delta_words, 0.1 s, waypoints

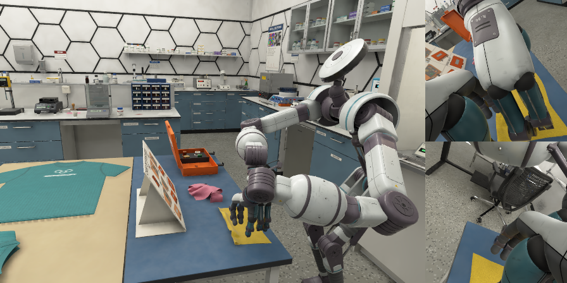R 199 575 916, 0 100 2, -3 2 -100, 54, tips 21 21 153, 33 95 155, 9 95 155. L 127 570 872, -2 100 2, 40 2 -92, 54, tips 22 -21 154, 34 -95 155, 9 -95 155. Base. Camera 1445, 1 28 96, 100 -3 0

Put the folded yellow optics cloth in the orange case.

R right 3 down 39 near 16 ccw 3 open 1t500500500i500500500m500500500 L left 5 down 42 away 14 cw 7 open 1t500500500i500501500m500501499 B500500500
